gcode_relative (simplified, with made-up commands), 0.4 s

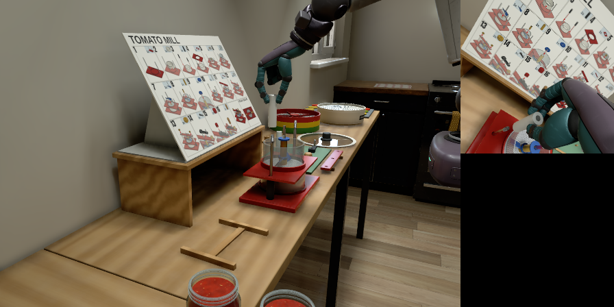R 509 276 271, 0 0 -100, 100 1 0, 11, tips 15 34 124, 24 60 125, 6 61 125, -10 43 56, -22 42 51. Base. Camera 195 1102 395, 44 -85 -29, -89 -46 0

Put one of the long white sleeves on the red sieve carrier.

G91 G1 X-1.3 Y2.0 Z-0.1 A0.0 B0.0 C0.0 S0.0
